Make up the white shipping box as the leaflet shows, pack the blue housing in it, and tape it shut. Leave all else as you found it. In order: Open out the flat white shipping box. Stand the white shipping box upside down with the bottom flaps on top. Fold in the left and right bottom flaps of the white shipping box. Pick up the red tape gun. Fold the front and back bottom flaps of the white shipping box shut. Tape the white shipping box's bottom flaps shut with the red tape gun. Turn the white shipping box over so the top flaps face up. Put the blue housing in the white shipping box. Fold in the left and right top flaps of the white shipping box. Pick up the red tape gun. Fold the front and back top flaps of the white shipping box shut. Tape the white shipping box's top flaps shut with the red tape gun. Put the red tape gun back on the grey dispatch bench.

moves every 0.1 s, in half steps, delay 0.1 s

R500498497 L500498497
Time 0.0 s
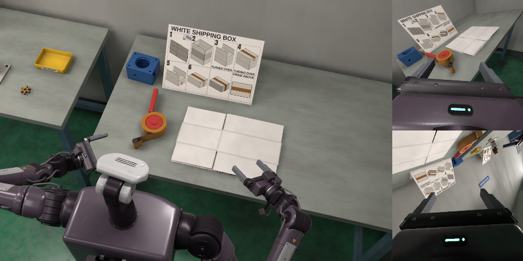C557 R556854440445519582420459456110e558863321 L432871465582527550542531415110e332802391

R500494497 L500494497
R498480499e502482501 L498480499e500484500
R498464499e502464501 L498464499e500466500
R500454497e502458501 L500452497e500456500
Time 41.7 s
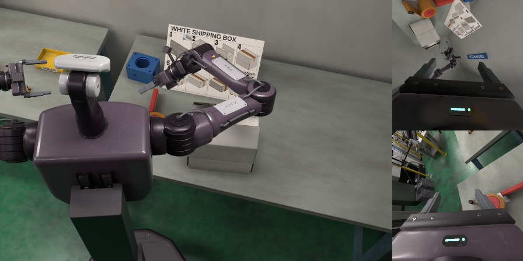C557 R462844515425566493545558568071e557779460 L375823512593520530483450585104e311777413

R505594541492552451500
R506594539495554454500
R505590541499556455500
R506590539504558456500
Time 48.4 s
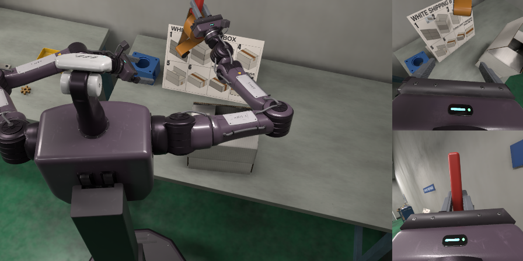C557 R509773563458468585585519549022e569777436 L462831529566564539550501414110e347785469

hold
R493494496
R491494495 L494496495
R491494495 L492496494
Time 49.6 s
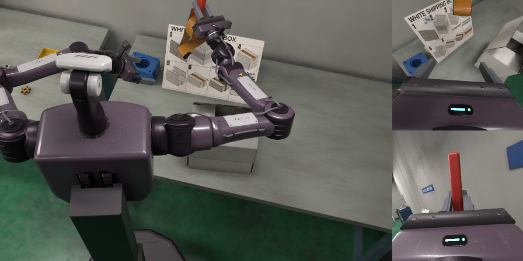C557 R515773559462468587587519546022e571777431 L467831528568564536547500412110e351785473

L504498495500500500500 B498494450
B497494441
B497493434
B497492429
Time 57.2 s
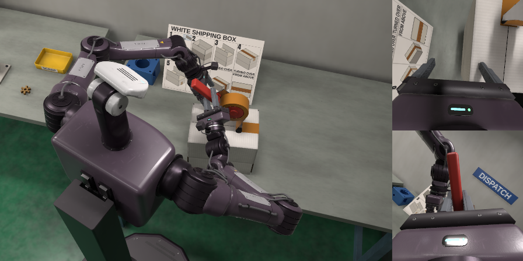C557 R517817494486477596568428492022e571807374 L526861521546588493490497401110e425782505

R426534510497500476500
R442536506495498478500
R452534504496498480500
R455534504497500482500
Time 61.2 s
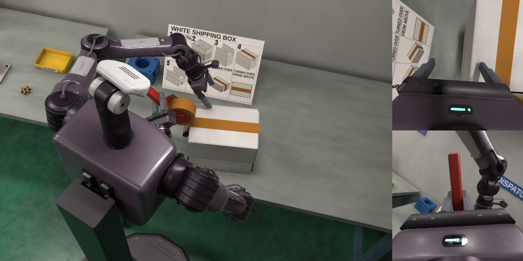C557 R473829500489475596575435492022e541832392 L527856522545589495490499401110e424779506

R450506497499500483500 L498466493
R453508500499500483500 L500484494
R459508502499498483500 L500494497
R466508503497498485500
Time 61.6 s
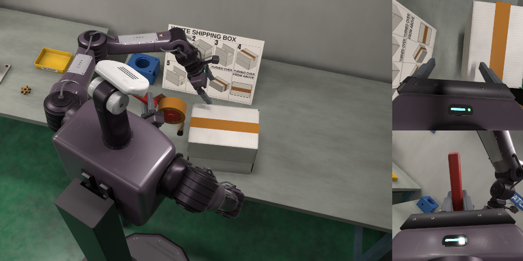C557 R463831500485478596567426493022e535834395 L526851521545589496490500401110e423777507

R476504501498500490500
R487500497500500494500e492498512
Re501496511
hold
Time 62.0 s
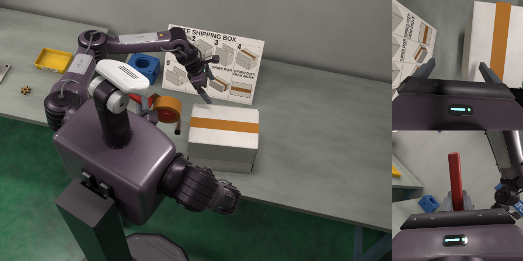C557 R459832501484479597564424494022e533834397 L526851521545589496490500401110e423777507

hold
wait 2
L501498496
R504498495 L502498494
R507500495 L505498494
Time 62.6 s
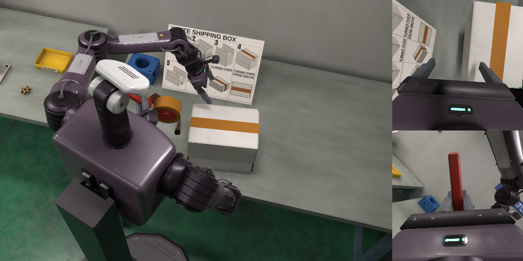C557 R460832501484479597564424494022e533834396 L526851521545589495490500401110e423777506

hold
hold
hold
R495494496501500493500 L498494496
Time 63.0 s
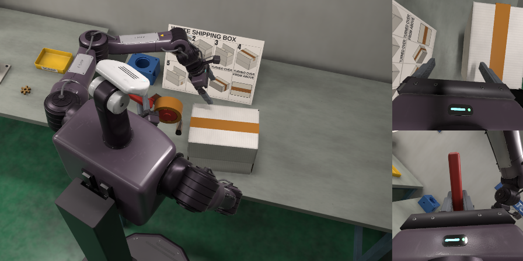C557 R460832501484479597564424494022e534834396 L527851521545589496490500401110e424777506

R480480499498500475500 L490474497499500492500
R472464502495502459500 L480450499498500480500
R498464499495502456500 L476438501497500476500
R538476493496500462500e566466506 L474438499497500476500
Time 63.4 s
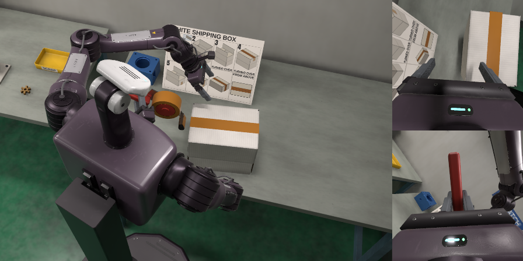C557 R458827501481486597544410495022e537831400 L523842521555583495490500400110e413777507

R577490490498498477500e585460486 L479438500497500479500
R601498486499498489500e587458469 L484442500498502480500
R608502484501500493500e582454459 L493464496498502487500
R605502484501500493500e572452456 L497488495498500496500
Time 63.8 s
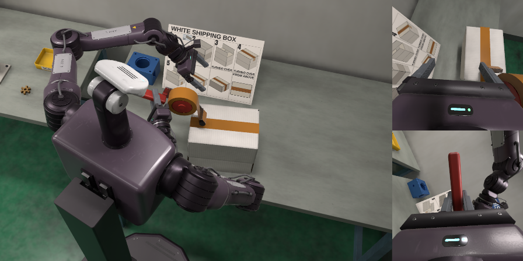C557 R478826499479489597533406497022e555822393 L519831522566574493489500401110e401776506

R601502486501500493500e566450454
R601498486e559446453
R601494486e553444450
R601494486e546446450 L491500498
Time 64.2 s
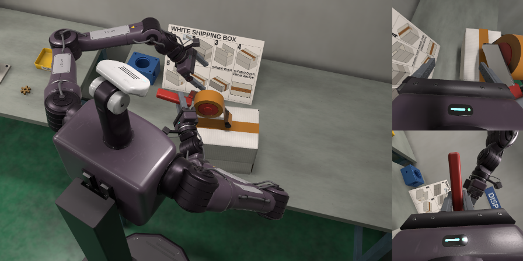C557 R501827497479490597532405497022e569810382 L519831522567574493490500401110e400776506

R602494485e537448450 L456502499500500497500
R601492483497502497500e533446449 L415502501499500492500
R598488478478502510500e535428438 L392500503501500490500
R596484474461502524500e532410425 L390500503499500492500
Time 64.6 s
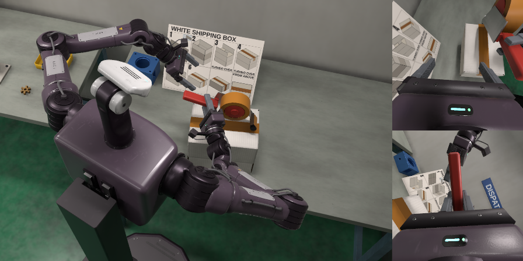C557 R524826493479496598536407504022e577797369 L504832522570571493490500401110e384777501

R601482471454504529500e522404424 L394500504498500490500
R605488469451508529500 L405498503499500492500
R608492469451512529500 L443478502500500494500
R608498466453514528500 L484458500
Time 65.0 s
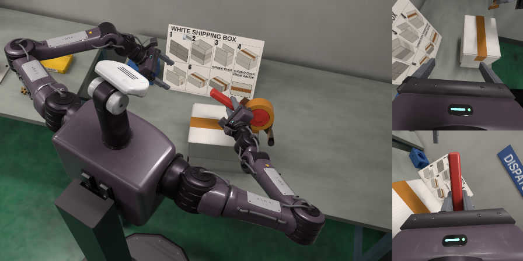C557 R546823487482527595559426532022e580778353 L484829523574567493490500400110e367774492

R611504466453518528500 L501464498
R609510467453522528500 L503480497
R605518466452524525500 L500492497
R601530465454526524500
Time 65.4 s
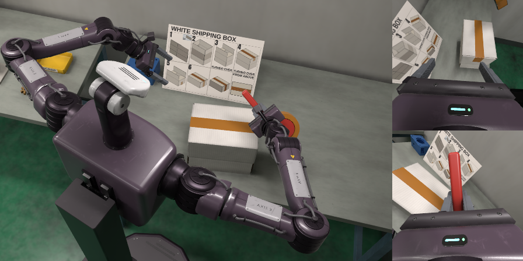C557 R571826480487556582579456542022e579772348 L485824523574567493490500400110e366773492

R591550467455530522500
R581568469455532519500
R574580471456534518500e518504571
R569588472455536516500e515508578
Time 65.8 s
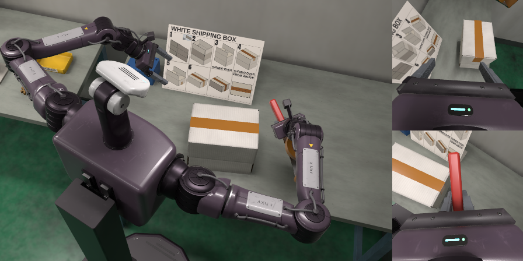C557 R591840473493579561594485530022e581773357 L485824523574567493490500400110e366773491

R565590474456540512500e513516590
R556594474458540509500
R537592481469528505500
R516586487480516502500
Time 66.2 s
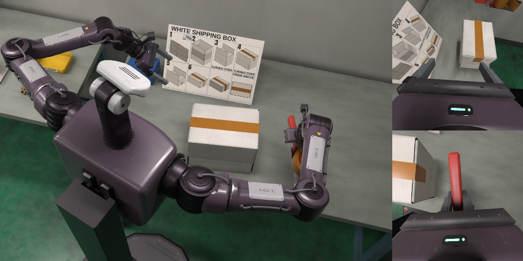C557 R604861469499592538600499506022e582777373 L485825523574567493490500400110e366773491

R505558491488508498500
R501528493493504499500
hold
hold
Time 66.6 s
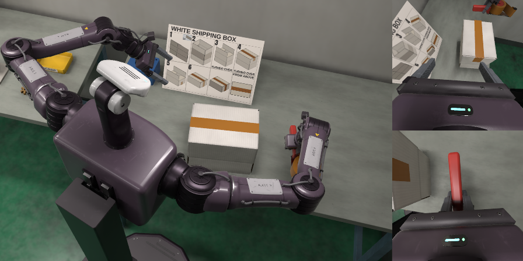C557 R605869468500594534600500501022e582780377 L485824523574567493490500400110e366773491

hold
hold
R497498497496500499500
hold
R497496497497500500500 L496498499
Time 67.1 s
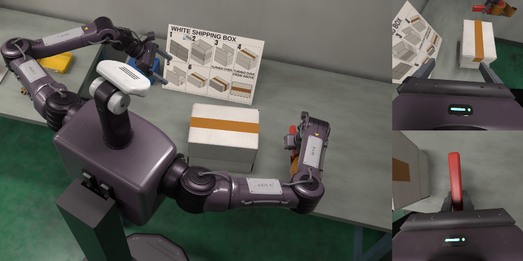C557 R605870468500594533600499501022e582780378 L485825523574567493490500400110e366773491

hold
hold
hold
B501497502
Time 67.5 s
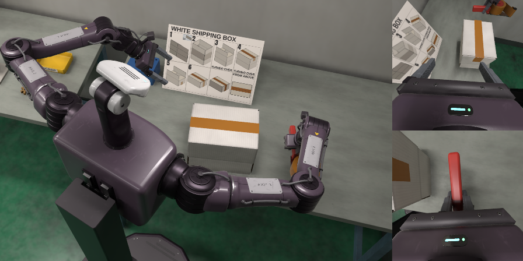C557 R605870468500595533600500501022e582780378 L485824523574567493490500400110e366773491

B503489508
B507477516
B511466523
B513457529
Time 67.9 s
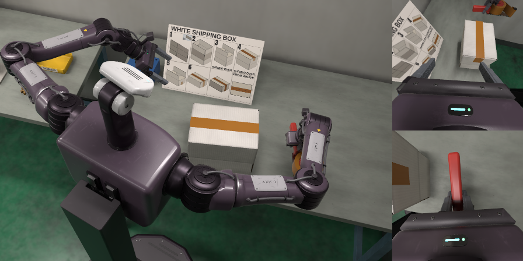C557 R609869473499595533600499506022e591780381 L486824523575566496495500400110e371773485

B515450533
L503498497 B517447536
B518446538
B517448537
